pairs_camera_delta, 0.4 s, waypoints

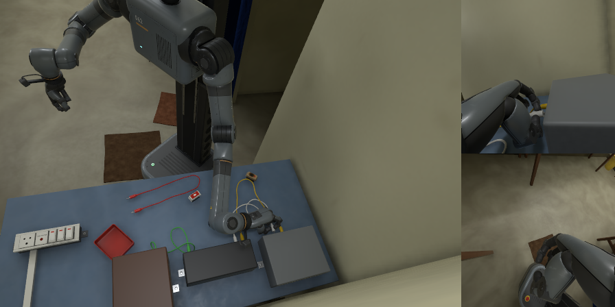R -645 -167 1047, 26 81 52, -68 -23 70, 6, tips 17 30 108, 25 62 109, 6 44 75, -13 40 67. L 167 293 1046, 49 59 64, -74 68 -6, 0, tips 15 -37 106, 25 -55 108, 6 -45 63, -14 -43 56. Base. Camera 1049, 15 -53 -83

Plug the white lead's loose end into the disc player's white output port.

R: position x=+1 y=+2 z=-1 rotation rx=+0.1 ry=-0.1 rz=+0.1 grip=-1 thumb thumb_x=+0 thumb_y=+0 thumb_z=+0 index index_x=+0 index_y=+0 index_z=+0 middle middle_x=+0 middle_y=+0 middle_z=+0 ring ring_x=+0 ring_y=+0 ring_z=+0 | L: position x=+0 y=+12 z=-8 rotation rx=-1.3 ry=-1.0 rz=-2.3 thumb thumb_x=+6 thumb_y=-16 thumb_z=-9 index index_x=-1 index_y=+18 index_z=-12 middle middle_x=+0 middle_y=+0 middle_z=+0 ring ring_x=+0 ring_y=+0 ring_z=+0 | base forward=+0 left=+0 turn_left=+0.0
